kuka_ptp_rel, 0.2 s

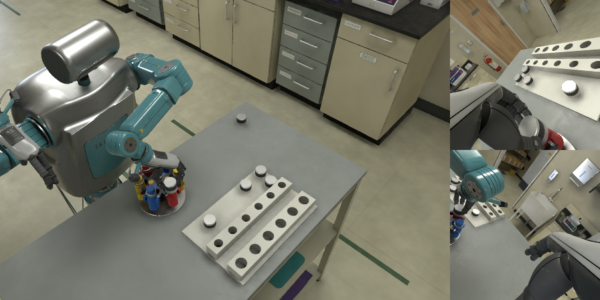R joints 144 77 -59 132 115 -115 60, 299 -314 321, 0 0 -100, 100 -1 0, 96, tips 15 -12 123, 21 106 124, 4 106 125. L joints 126 -13 -101 76 95 -111 142, 478 -46 140, 0 1 -100, -50 -87 -1, 32, tips 16 -24 124, 21 -71 125, 3 -71 125. Torso joints 210. Base. Camera 1035 -568 1016, -40 59 -70, 83 56 1

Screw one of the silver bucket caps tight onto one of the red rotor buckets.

R: PTP_REL {A1 0.13, A2 -0.19, A3 0.06, A4 -0.22, A5 0.04, A6 -0.17, A7 0.03}
L: PTP_REL {A1 -0.61, A2 6.21, A3 2.88, A4 12.03, A5 -9.05, A6 5.33, A7 -11.80}
L: GRIP(16.7)
L: SET_thumb({thumb_x 0.6, thumb_y -1.4, thumb_z -0.6})
L: SET_index({index_x -0.1, index_y 1.7, index_z -0.7})
L: SET_middle({middle_x 0.3, middle_y 1.6, middle_z -0.4})
SET_torso({t1 -1.1})
